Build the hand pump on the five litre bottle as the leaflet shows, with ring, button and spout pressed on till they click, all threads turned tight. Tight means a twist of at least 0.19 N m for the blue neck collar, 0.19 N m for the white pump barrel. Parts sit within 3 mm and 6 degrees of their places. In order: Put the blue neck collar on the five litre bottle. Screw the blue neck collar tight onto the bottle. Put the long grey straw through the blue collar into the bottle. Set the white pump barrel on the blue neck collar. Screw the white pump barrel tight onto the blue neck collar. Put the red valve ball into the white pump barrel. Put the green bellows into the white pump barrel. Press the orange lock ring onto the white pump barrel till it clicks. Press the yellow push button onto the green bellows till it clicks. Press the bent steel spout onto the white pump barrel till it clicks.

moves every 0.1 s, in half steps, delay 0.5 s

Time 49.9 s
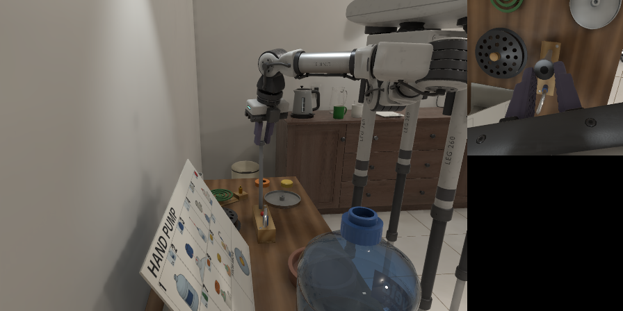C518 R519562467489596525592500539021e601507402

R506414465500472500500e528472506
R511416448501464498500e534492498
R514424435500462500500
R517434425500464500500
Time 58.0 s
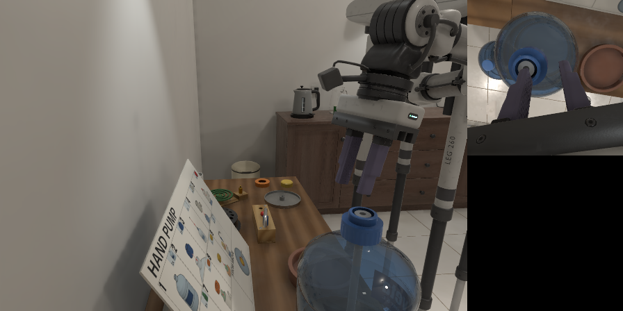C518 R541548360476597491465500594032e636511402

R465522576500538497500
R465520576500540497500
R465520576501540496503
R465522576501538496500
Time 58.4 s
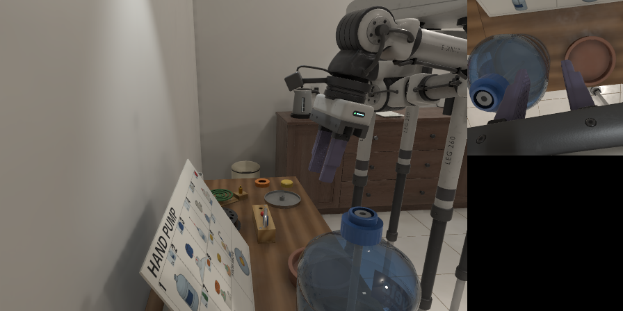C518 R534551374476597497490501600039e634512401

R465522576500538497500e462516494
R465520576500538497500e456518495
R463520575500540497503
R465522574500540497500
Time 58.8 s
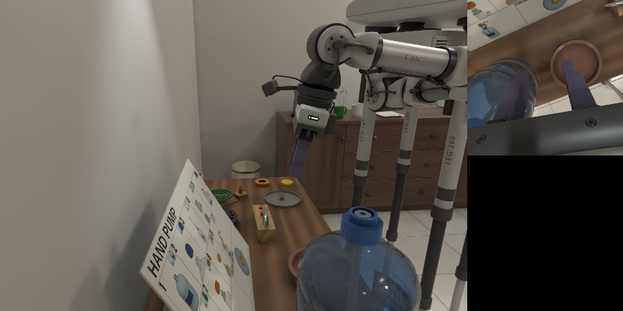C518 R526556393480598504523501597042e627514399

R466522575500538497500
R466522575498538499500
R465522576498540499504
R465520576498540499500
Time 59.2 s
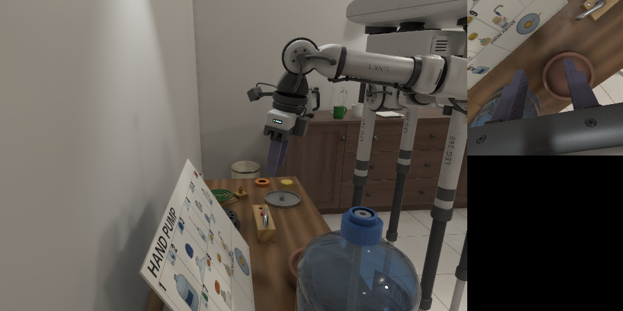C518 R518560409484598508550501587045e617517398

R465520574497538498500
R465522574497538498500
R466522575498538499503
R466520575498538499500
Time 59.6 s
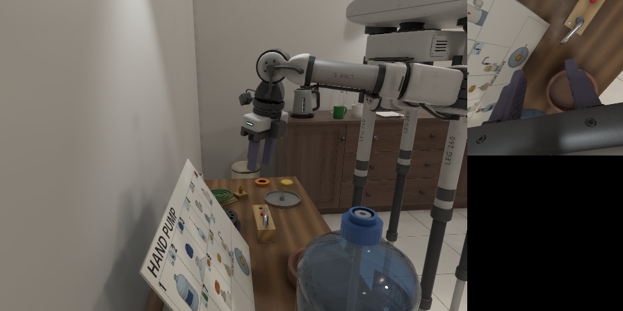C518 R511565426488599511573501569049e606519399

R465520574498540499500
R465522574498540499500
R465522574497538500504
R465520574496538499500
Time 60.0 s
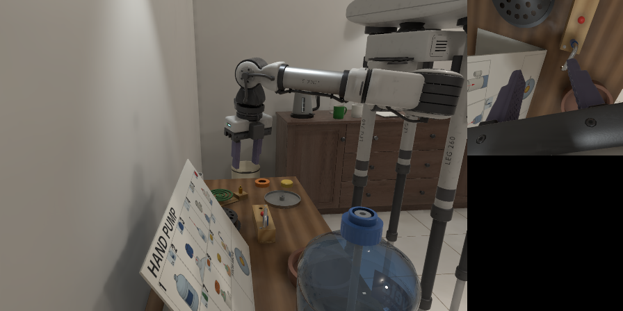C518 R504570442493599512589501545052e592520401

R466520575496540499500
R466522575497540500500
R465522574497538500503
R465522574497538500500
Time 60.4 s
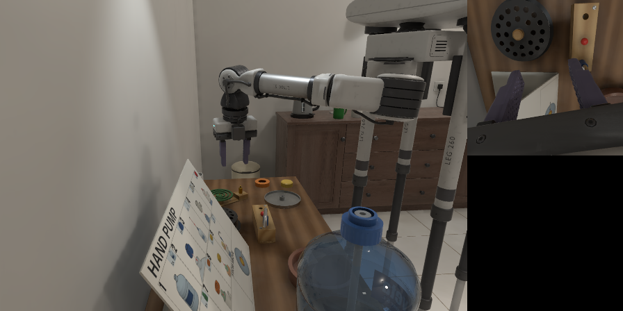C518 R497574458498599511598500518056e578522407

R465520574497538500500
R465520574499538502500
R465522574499540502503
R465522574497540500500
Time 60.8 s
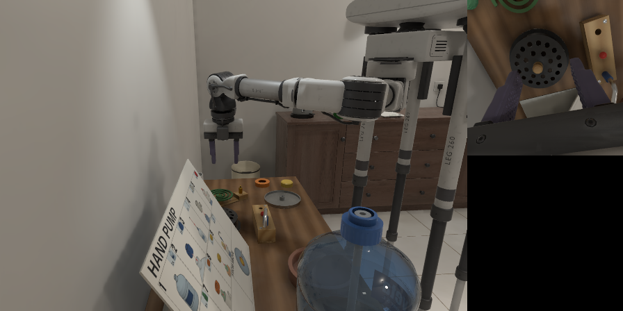C518 R490579474501600509599500488059e563524416

R463520572496538502500
R463520572498538503500
R466524572498538503504
R465526574498538503500
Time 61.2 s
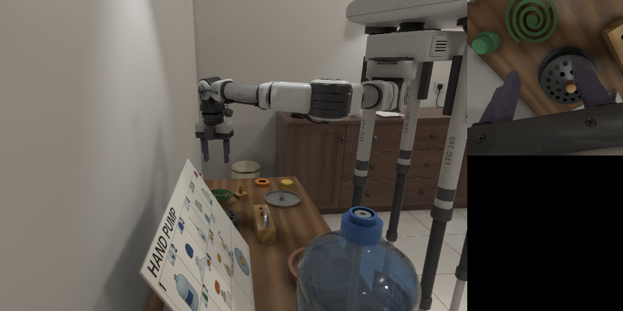C518 R482583489503600506592500460062e550526427

R465526574499540502500
R464528571499540502500
R466532569498538503503
R467538568499538504500
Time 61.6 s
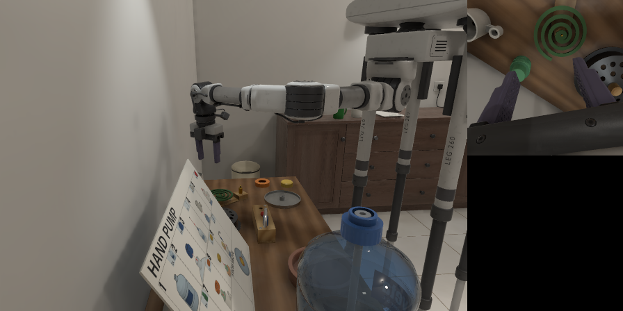C518 R476587503503600503579500439066e542527438

R468542566499538504500
R472546554499536504500
R479544542500530503500
R489528522499518502500
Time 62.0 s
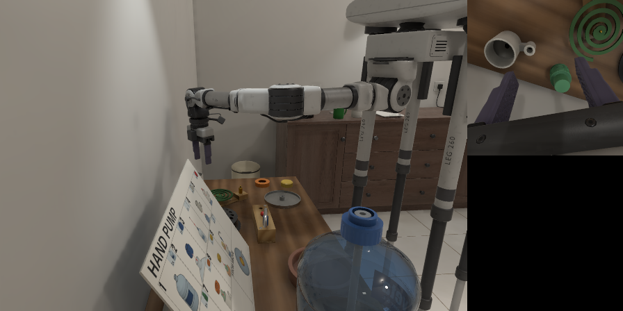C518 R467594520502600501555499416069e532531458

R497508508
hold
hold
R496526499503498500500
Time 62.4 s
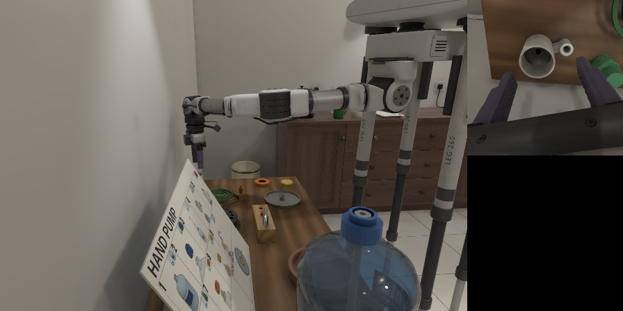C518 R462603532500600500531500405069e528535471

R491552498
R494556498
R498542499
R500524500
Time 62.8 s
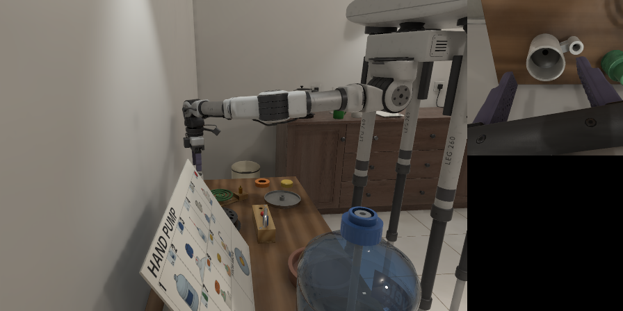C518 R461604533500600499529499404069e528536473

hold
hold
R500498500500500500475
hold
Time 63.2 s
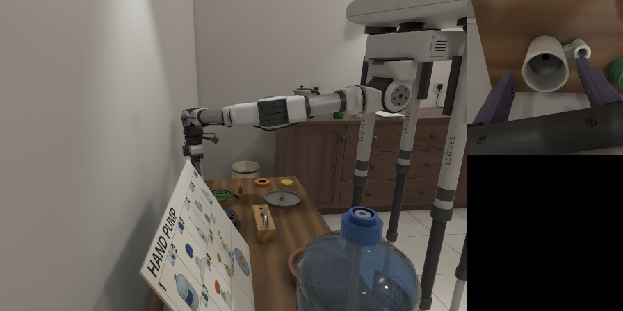C518 R460614533500600500529500404069e528541475

hold
hold
hold
hold
hold
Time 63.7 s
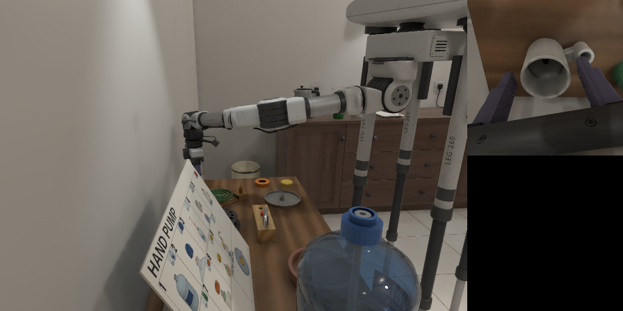C518 R460615533500600500529500404069e528542475

hold
R500500500500500500492
hold
hold
